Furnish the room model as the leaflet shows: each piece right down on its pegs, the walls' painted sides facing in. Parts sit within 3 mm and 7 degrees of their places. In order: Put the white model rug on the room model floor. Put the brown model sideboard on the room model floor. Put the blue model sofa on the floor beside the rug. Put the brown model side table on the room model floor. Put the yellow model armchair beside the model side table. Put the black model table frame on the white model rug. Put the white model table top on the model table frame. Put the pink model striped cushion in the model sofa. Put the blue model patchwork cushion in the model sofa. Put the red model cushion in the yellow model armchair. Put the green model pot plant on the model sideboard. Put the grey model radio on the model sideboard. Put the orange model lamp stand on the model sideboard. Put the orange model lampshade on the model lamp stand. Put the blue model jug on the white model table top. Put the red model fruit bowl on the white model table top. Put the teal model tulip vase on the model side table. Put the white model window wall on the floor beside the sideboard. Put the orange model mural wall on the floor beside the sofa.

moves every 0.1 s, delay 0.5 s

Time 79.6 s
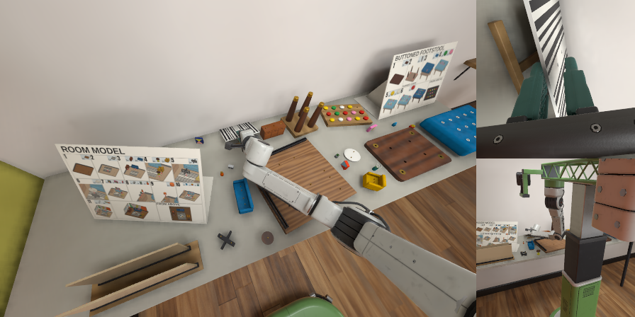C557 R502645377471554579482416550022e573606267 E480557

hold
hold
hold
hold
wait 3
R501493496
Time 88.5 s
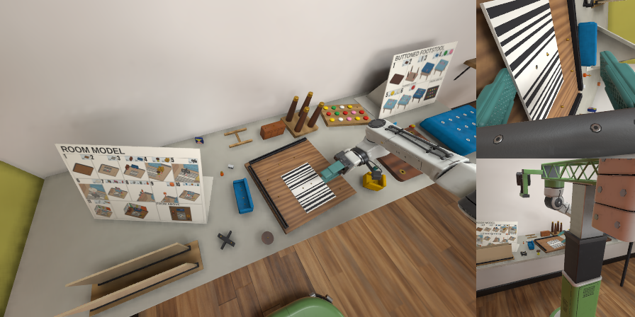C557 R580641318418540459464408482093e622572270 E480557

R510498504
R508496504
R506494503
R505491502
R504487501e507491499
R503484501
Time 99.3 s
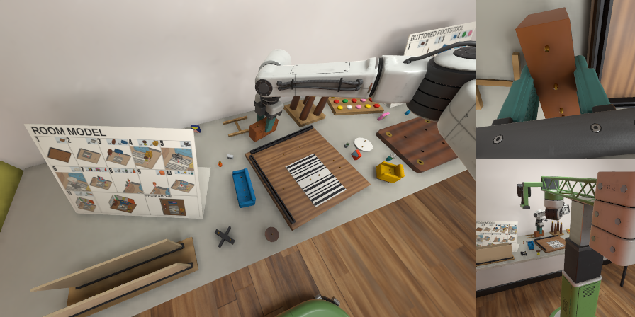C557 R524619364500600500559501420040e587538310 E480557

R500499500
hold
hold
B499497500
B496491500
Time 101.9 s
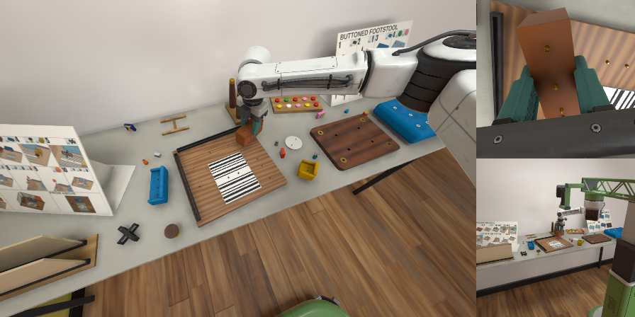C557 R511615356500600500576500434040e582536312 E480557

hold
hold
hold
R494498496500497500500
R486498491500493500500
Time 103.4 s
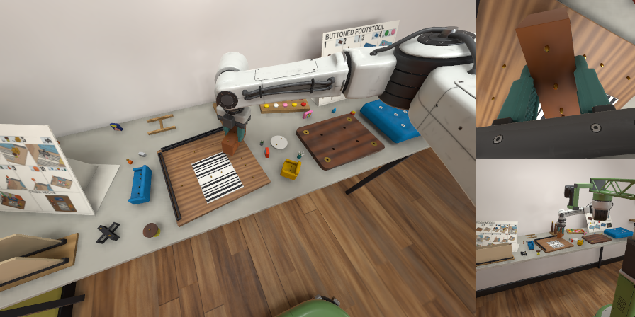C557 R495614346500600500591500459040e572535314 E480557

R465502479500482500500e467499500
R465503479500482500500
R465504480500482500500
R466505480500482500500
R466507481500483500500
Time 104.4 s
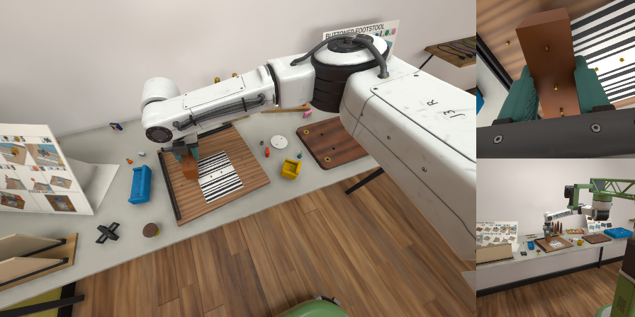C557 R457616323500600500597500525040e541537314 E480557

R499500499
hold
hold
R500499500
hold
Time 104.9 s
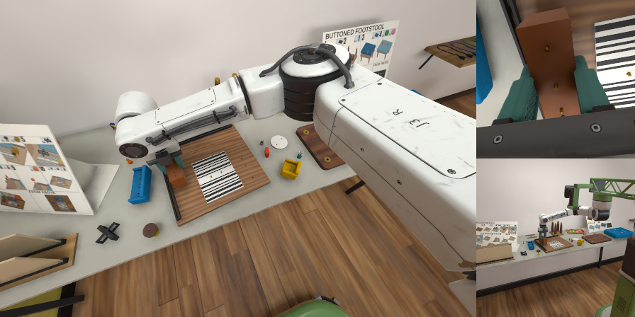C557 R446619317500600500590500544040e530539311 E480557

R500502500500499500500
R501505499
R501507499
R501507500
R500506500
R500505500
R500504500
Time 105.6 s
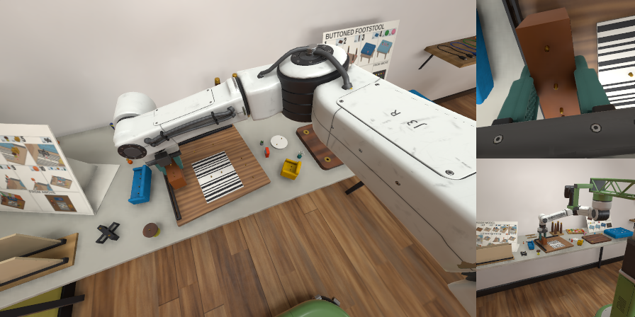C557 R446620317500600500589500545040e529539311 E480557

R500504500
hold
hold
R500501500500500500510
R500501500500500500509
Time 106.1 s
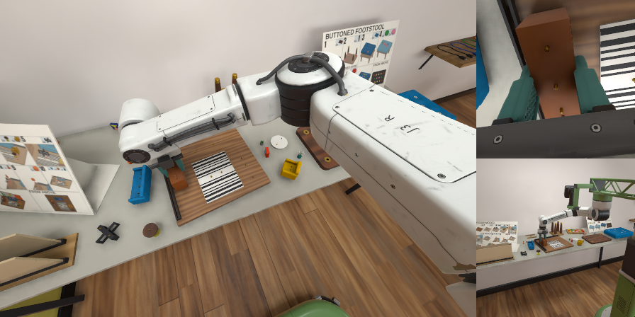C557 R446624317500600500589500545040e529542311 E480557

hold
hold
R500499499
R500495500
R501490500
R501484500
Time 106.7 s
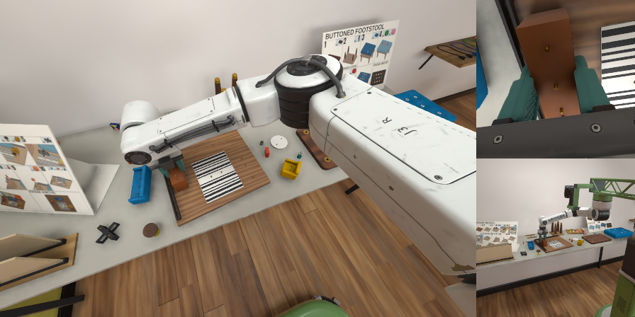C557 R446625317500600500589500545040e529543311 E480557

R500480500
R500483500e501487502
R500489500
R500494500
hold
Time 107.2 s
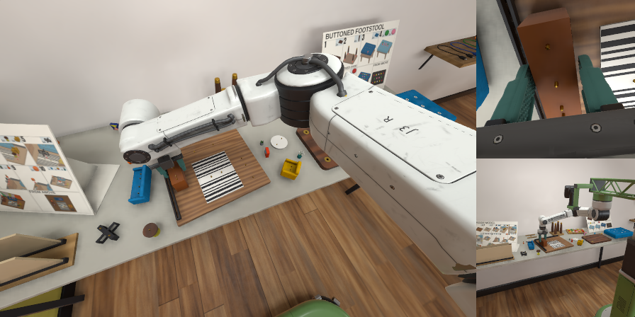C557 R446623317500600500589500545049e529542311 E480557

hold
hold
R499497500500508500524
R497494500500517500500
R495493500500526500500
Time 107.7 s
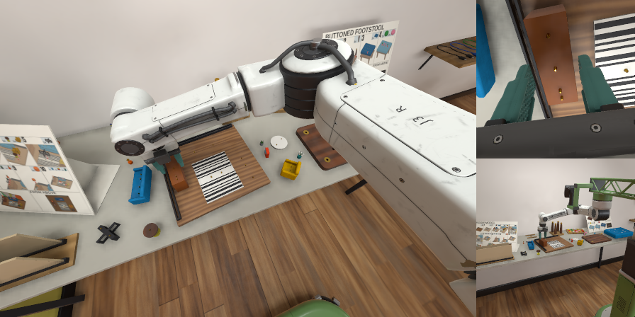C557 R446617317500600500589500545049e530538312 E480557

R494493500500532500500e496497499
R493493500500535500500
R492493500500535500500
R491496498500535500500
R490498497500535500500e491502496
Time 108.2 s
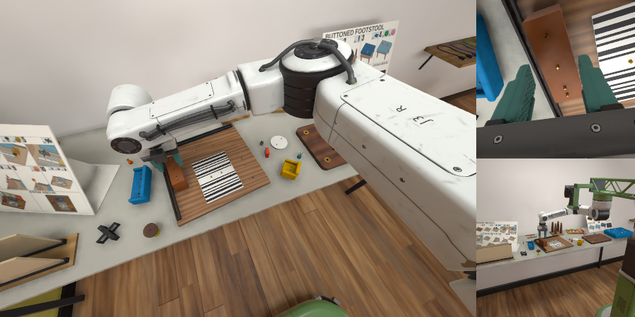C557 R445615317500600500596500529049e529538312 E480557

R489499497500535500500e490500496
R489499498501535500500e489501496
R489501497501535500500e489502496
R488500496500534500500
R488502496500534500500
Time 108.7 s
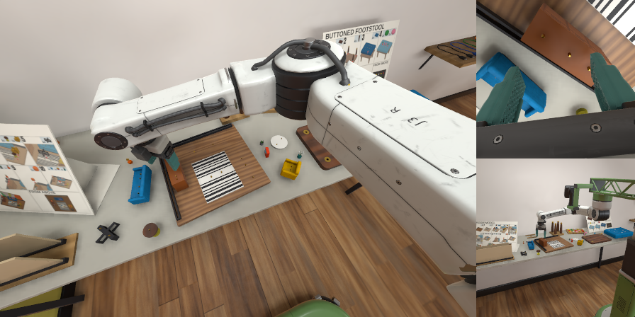C557 R441612316500600500594500466073e526537311 E480557

R488503496500535500500
R488504496500535501500
R488504495500535501500e488503494
R488504495500535500500
R488504495500535500500
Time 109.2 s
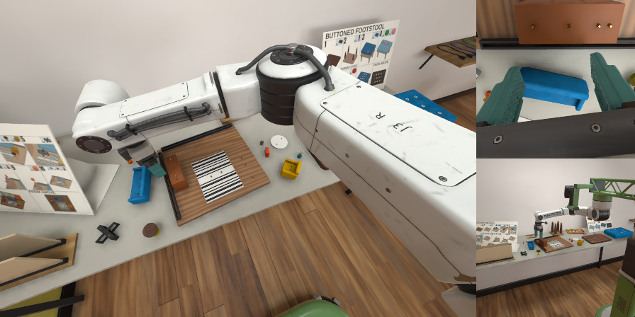C557 R435612315500600500555500416073e520538308 E480557

R488506496500535500500
R488505496500535500500e488504492
R488504495500535500500e488503492
R489505496500535500500e488503492
R488505496500535500500
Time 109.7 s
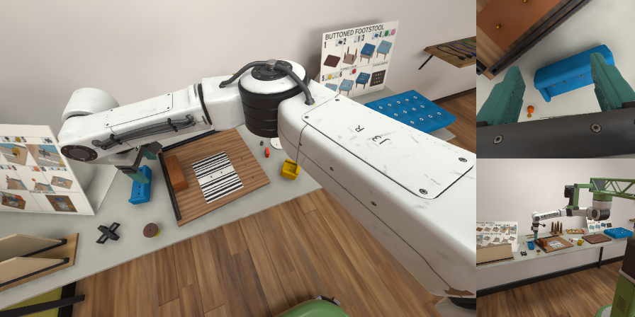C557 R428615312500600500493500400073e514541305 E480557

R489505496500535501500
R489505495500534501500
R489504496500533500500
R491503496500527500500
R494503497500519500500e494501494
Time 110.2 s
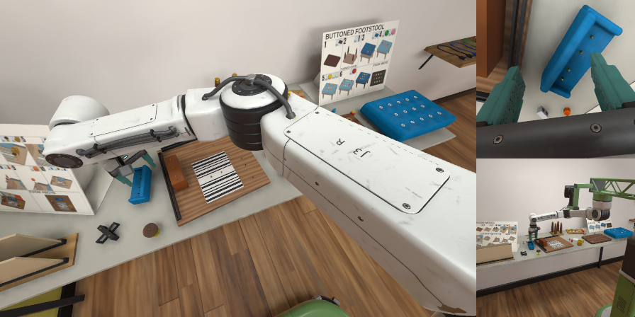C557 R422617310500600500434500425073e507544300 E480557

R497501499501510500500e496499497
R498500499501505500500
hold
hold
hold
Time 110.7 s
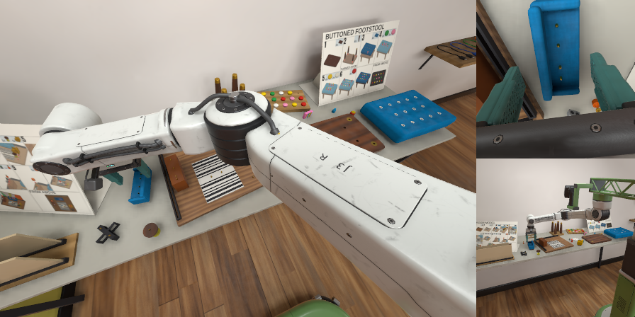C557 R417620308500600500404500472073e501548295 E480557

R501507499499499500500
R501516499
R501526499500499500500
R501530499e496513492
R500526499e496510492
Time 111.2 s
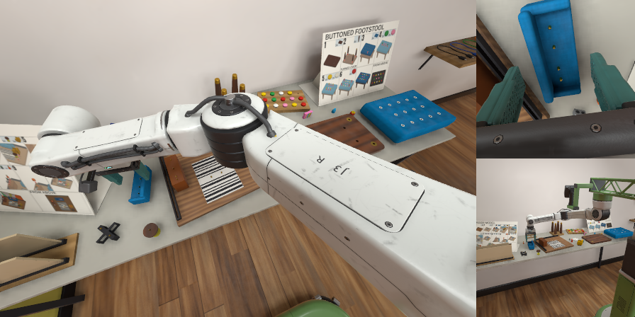C557 R416620308500600500402500480073e500548294 E480557

R500517500
R500508500
hold
hold
R500500500500500500477
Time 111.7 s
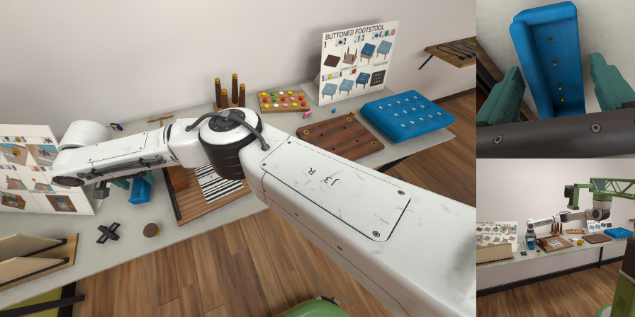C557 R416632307500600500402500478073e499553291 E480557

hold
hold
hold
hold
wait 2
R501499500500500500491
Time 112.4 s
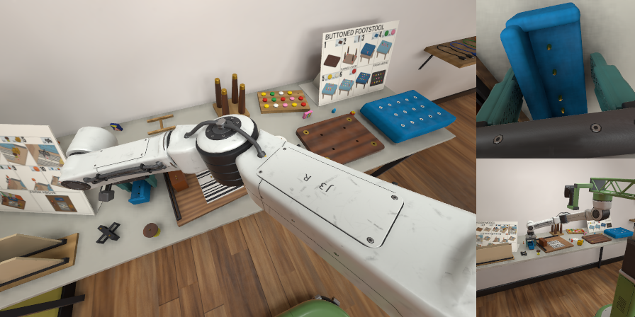C557 R416635307500600500402500478073e498555290 E480557

hold
hold
hold
hold
hold
hold
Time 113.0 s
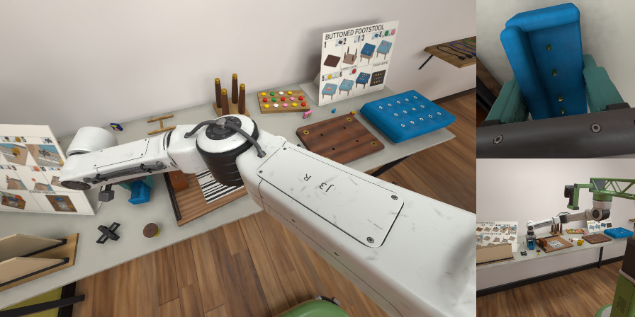C557 R416635307500600500402500478056e498555290 E480557

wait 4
R500491500500498500500
R500481501500494500500
R503470505500488500500
R506464510500481500500
R512460518500475500500e513475519
R516460525500472500500
R522465530500471500500
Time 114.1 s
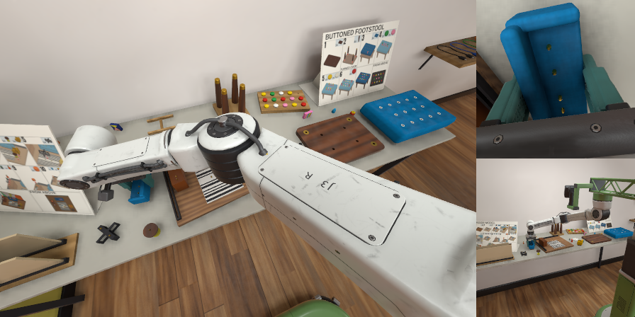C557 R416633307500600500403500476056e498554290 E480557

R525472532499470499500
R529481533500470499500
R531488533500470500500e527491515
R533495532500470500500e528493514
R534500531500470500500e526495513
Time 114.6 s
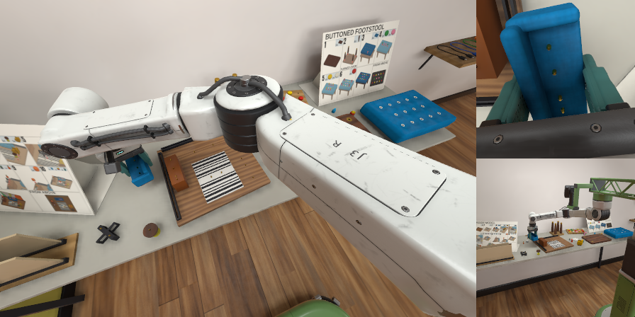C557 R422613316499600500421500439056e505544299 E480557

R535507528500470500500
R536512526500470500500
R536518523500470500500
R535522521500471500500
R533526516501472500500e523510505
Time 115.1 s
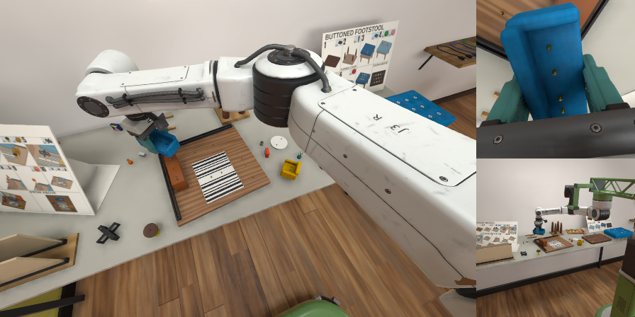C557 R438607334500600500465500406056e518538307 E480557

R529528510501473500500e522510503
R521522505500480500500
R512514501500488500500
R505508499500494500500
R502503499
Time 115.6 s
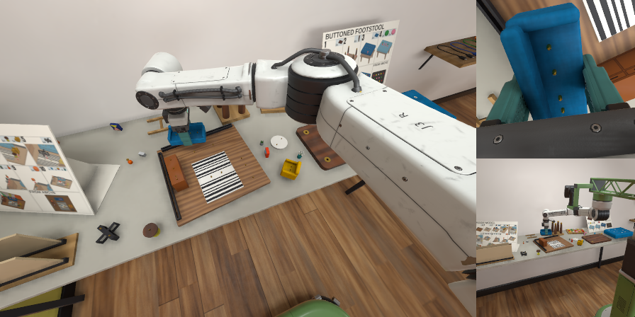C557 R457615347500600500519500402056e533542312 E480557

R501500500500499500500
hold
hold
hold
R500502500501500499500
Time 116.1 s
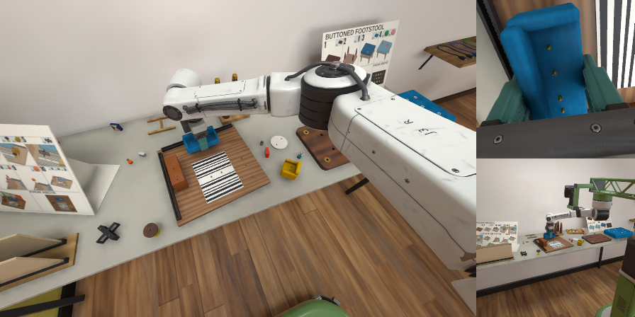C557 R465625348500600500544500410056e541546313 E480557

R500505499
R500507499
R500507500
R500507500
R500506500
R501505500
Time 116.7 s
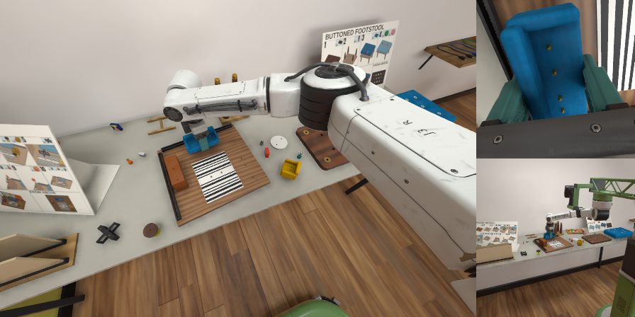C557 R465626349500600500545500411056e541547313 E480557

R500505500
hold
hold
R500500500500500500510
hold
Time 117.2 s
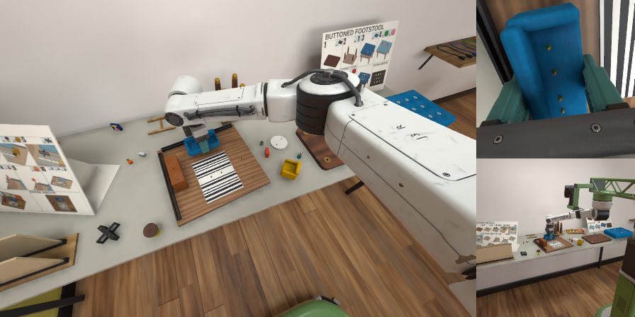C557 R465629348501600500545500411056e540549312 E480557

hold
hold
R500499500
R500493500
R500484500
R500474500e506485504
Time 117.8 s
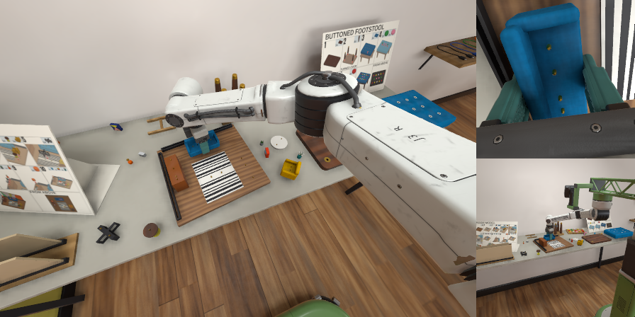C557 R465631348501600500545500411057e539550312 E480557

R500469500e506480505
R500473500
R500482499500500500500
R500491500
hold
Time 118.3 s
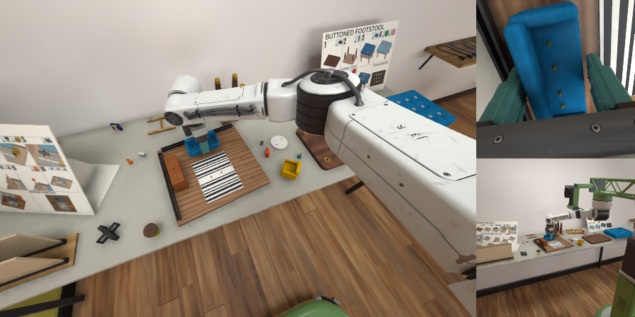C557 R465628348501600500545500411066e540548312 E480557

hold
hold
R497497492500500500491
R493494484500501500500
R489491472
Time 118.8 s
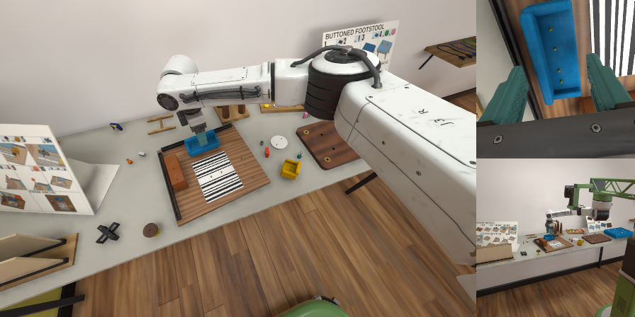C557 R465616348501600501545500411066e542541314 E480557

R485490461500502500500e500494500
R483490454500503500500e497494500
R483492451e494498499
R484495449499502500500e490500499
R483497448499502500500
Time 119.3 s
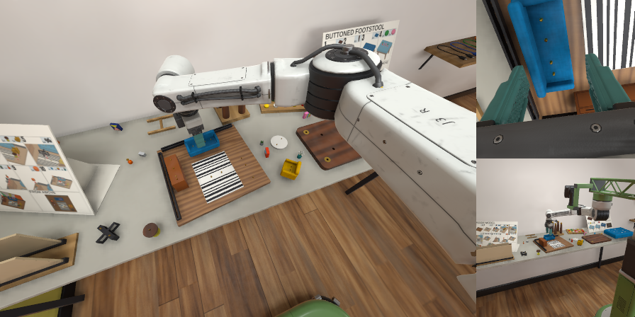C557 R463614344501600501544500410059e542541314 E480557

R483501448500502500500
R482504449500503500500
R481508450
R481511451499502500500e475509491
R481514452499502501500e473511489
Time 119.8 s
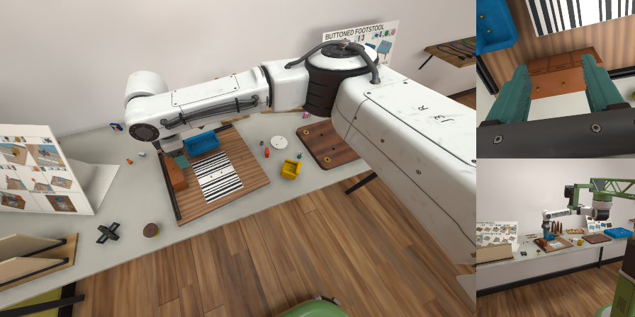C557 R454610319500600501541500409057e540539314 E480557

R480516454500502501500e474512488
R481519456500502500500e473514486
R484518461
R488513472
R493508483
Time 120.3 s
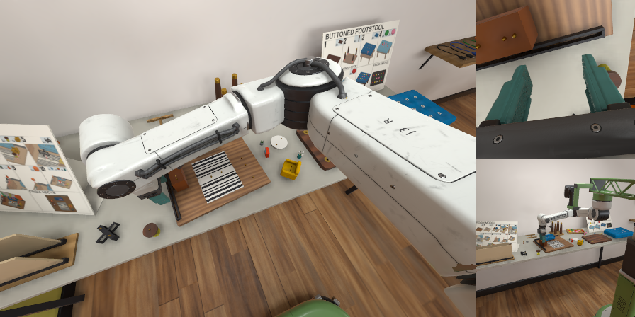C557 R444615292501600500537500407057e529544310 E480557

R496504492
R498501496
hold
hold
R500500500
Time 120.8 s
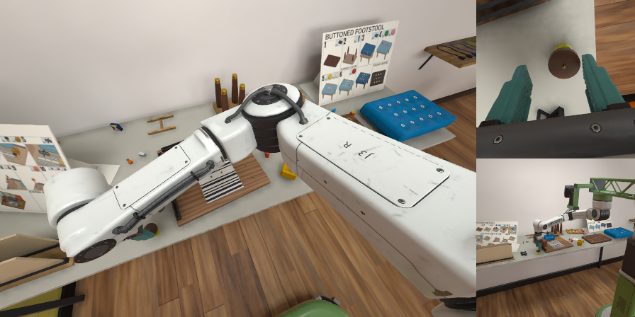C557 R436623272501600500534500406057e515550303 E480557

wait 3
R502504499500501501500
R503509499
R502514499
R501516500
R500514499
R500510500
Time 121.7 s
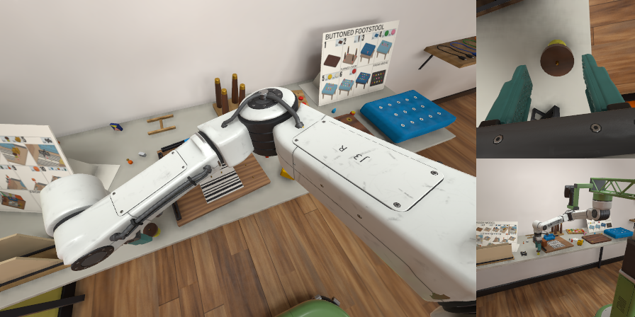C557 R435624271500600500535500406057e514551302 E480557

R500505500
hold
hold
R500499500500500500476
hold
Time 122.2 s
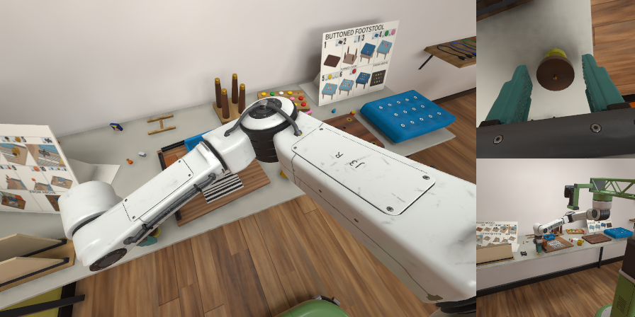C557 R436631270500600500534500406057e515556301 E480557

hold
hold
hold
hold
hold
R500500500500500500492
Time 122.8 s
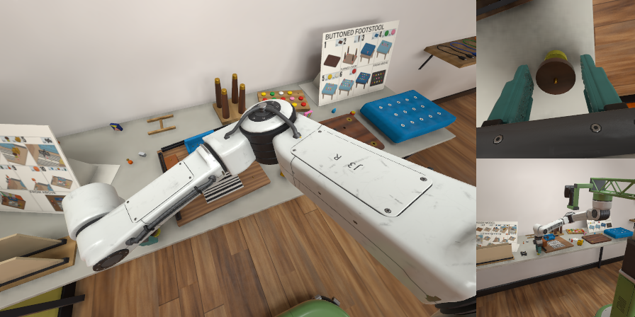C557 R436632270499600500534500406049e515556301 E480557

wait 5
R503493501e502493504
R507485503500501500500
R517476508500502500500
R528471513499502500500
R536471518499503500500e537484519
R541476522500503499500e542484518
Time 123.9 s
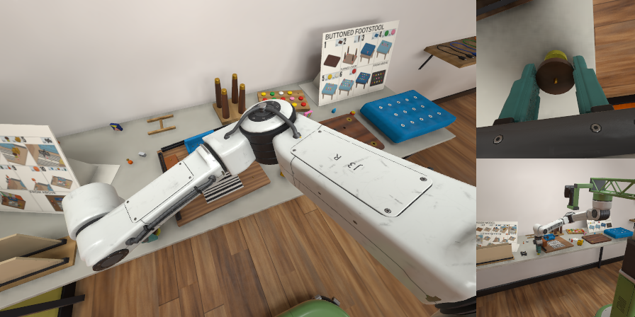C557 R436632270500600500534500406039e515556301 E480557

R544484524500503499500e546489515
R546490525500503500500e550492512
R546495527500502500500e552493509
R546499527500502500500e552494505
R546503527500503499500
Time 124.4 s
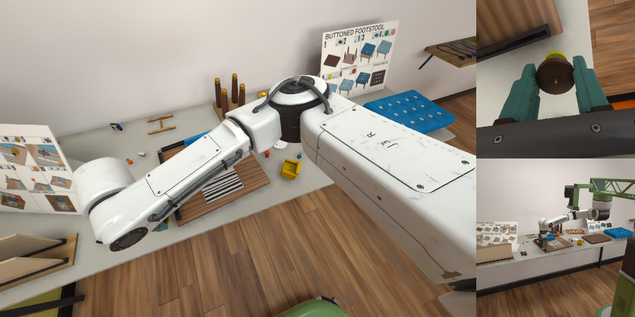C557 R449619277499600500530500405039e527550308 E480557

R546505528
R545507528500502500500
R545508528500502500500e549496493
R545508528500502500500e546493491
R545508527
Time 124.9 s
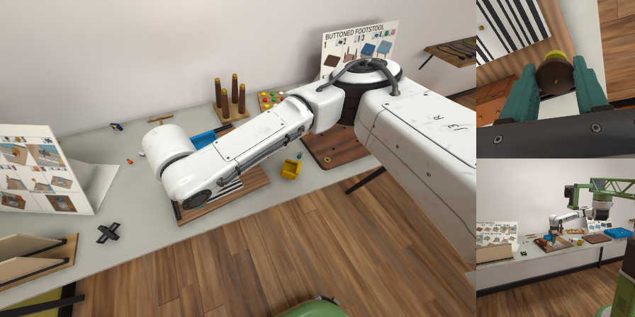C557 R474616291499600500525500403039e554545314 E480557

R543508526500501499500
R538507524
R528505517501501500500
R517502510
R508501505
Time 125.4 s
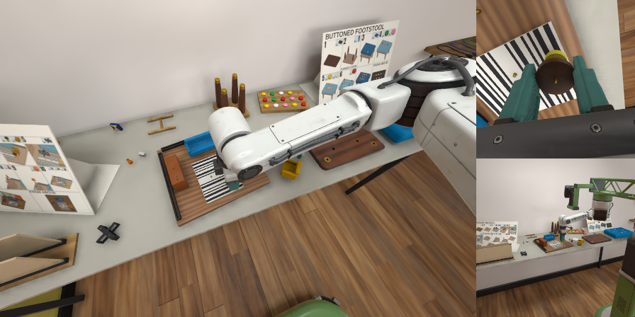C557 R498619306499600500522500402039e580543311 E480557

R504500503
hold
hold
hold
R500503499
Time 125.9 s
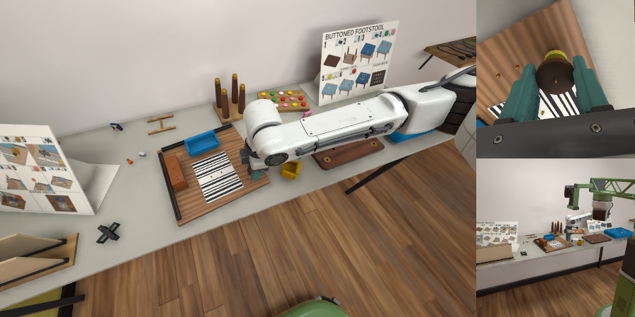C557 R513622315499600501521501402039e596542305 E480557

R500506499499500499500
R500507499
R500507500
R501506500
R500506500
R500505500
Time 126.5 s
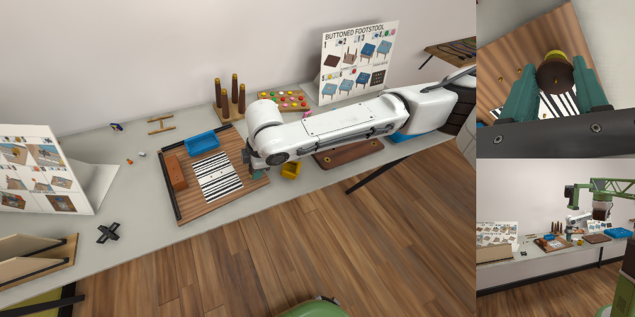C557 R514623316499600500520501402039e597542305 E480557

R500505500
hold
hold
R500501500500500500510
hold
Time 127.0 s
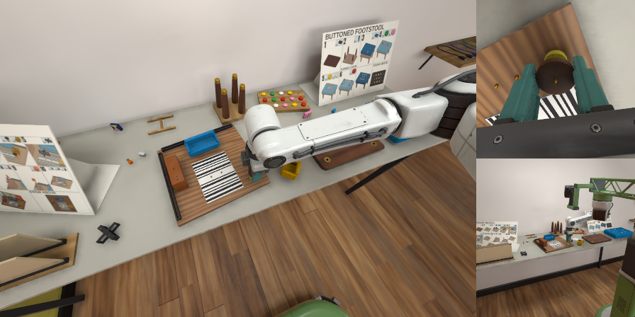C557 R514627316500600500520500402039e596545305 E480557

hold
hold
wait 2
R500498499
R500492499e500491502
R500486500
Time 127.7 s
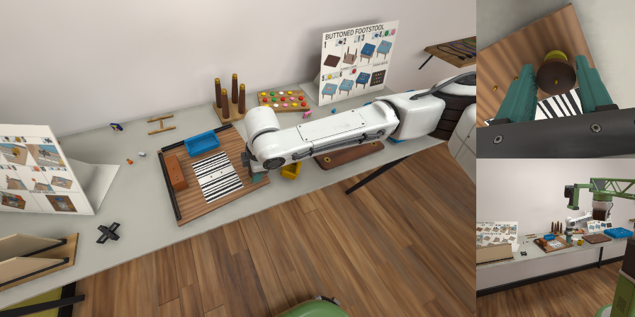C557 R514628316500600500521500402048e596545305 E480557

R500483500
R500485500
R500491500
hold
hold
hold
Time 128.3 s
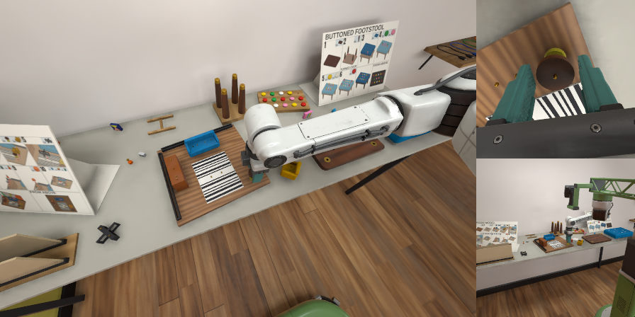C557 R514625316500600500521500402049e596543306 E480557

R506497501500504500528
R514495502500509500500
R522494504500513500500
R528495505500516500500
R531496505500517500500
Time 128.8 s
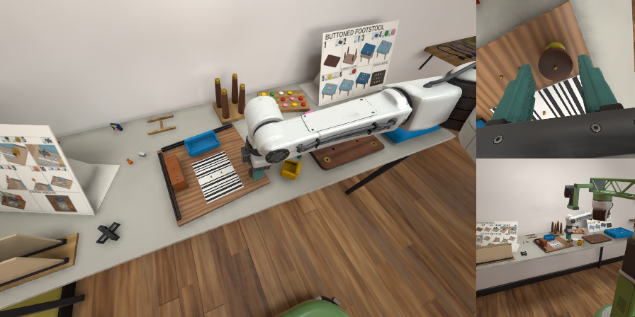C557 R514621316500600500520500402049e596540306 E480557

R532498505500517500500
R533501506500517500500e524499482
R533502507500518500500e524498481
R533503508500517500500
R531504507500516500500
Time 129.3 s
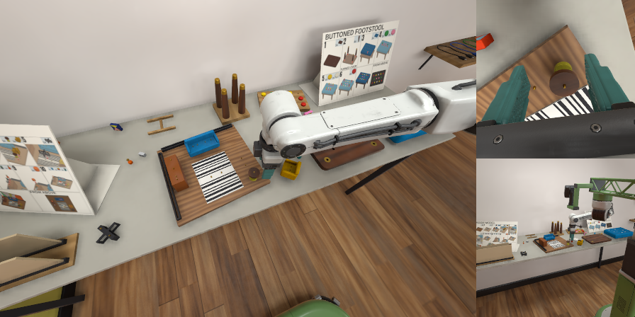C557 R524619317500600500499500400066e604540301 E480557

R524504505500513500500
R516502503500508499500
R508501502500504499500
R504500501500502500500
hold
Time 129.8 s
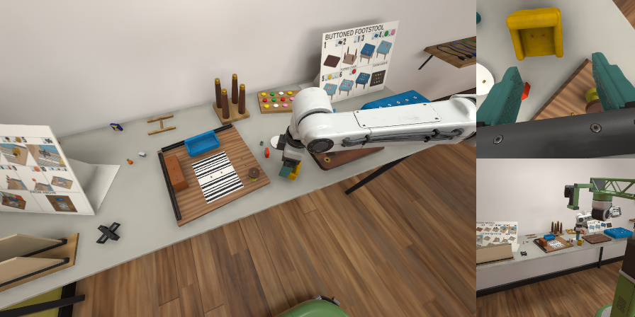C557 R542620321500600500468500405077e618540291 E480557

hold
hold
hold
R500506500500498500500
R500514501501496500500
